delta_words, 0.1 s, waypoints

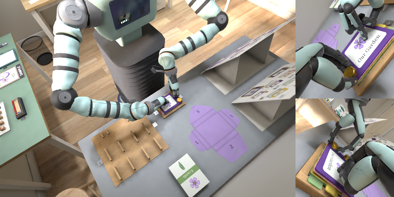R 18 787 412, 37 91 21, 79 -42 45, 0, tips 18 37 68, 14 42 105, 5 37 63. L 68 782 480, 1 100 0, -41 1 91, 18, tips 13 -23 104, 20 -54 105, 5 -52 105. Base. Camera 819, -8 86 50, 100 9 0

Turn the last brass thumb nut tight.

R down 3 tipaway 0t500501500i500504500m500500500 L up 1 tipaway 1 cw 38 close 15t500491498i499505498m500505498 B500500500
